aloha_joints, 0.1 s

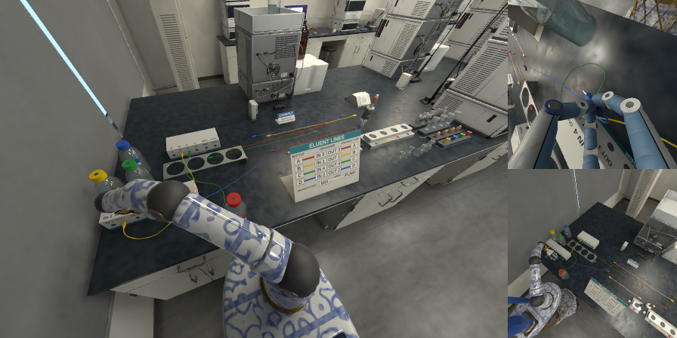R joints -46 65 8 58 -33 93 -32, 458 302 116, 3 -67 -74, -4 74 -67, 0, tips 0 -3 139, 10 2 143, -10 2 143. Torso joints 573. Base. Camera 13 124 795, 62 -23 -75, -35 -94 0
[-0.807, 1.130, 0.147, 1.015, -0.581, 1.627, -0.553, 0.00, 0.000, -0.003, 0.139, 0.010, 0.002, 0.143, -0.010, 0.002, 0.143, 0.573, 0.000, 0.000, 0.000]

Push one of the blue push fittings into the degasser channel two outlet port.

[-0.878, 1.078, 0.162, 1.138, -0.703, 1.497, -0.656, 0.15, 0.000, 0.009, 0.130, -0.020, -0.011, 0.117, 0.020, -0.011, 0.118, 0.573, 0.000, 0.000, 0.000]
